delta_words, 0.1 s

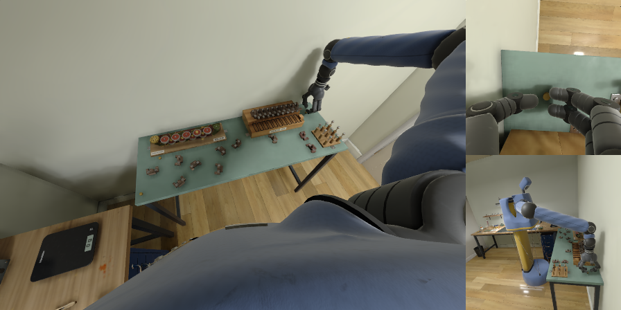R 492 707 815, 1 100 0, 28 0 -96, 16, tips 0 -20 158, 15 19 160, -15 19 160. Base. Head -16 57. Camera 1533, 0 84 54, 100 0 0

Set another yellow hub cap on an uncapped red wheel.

R left 1 down 5 near 3t500500500i500500500m500500500 B500500500
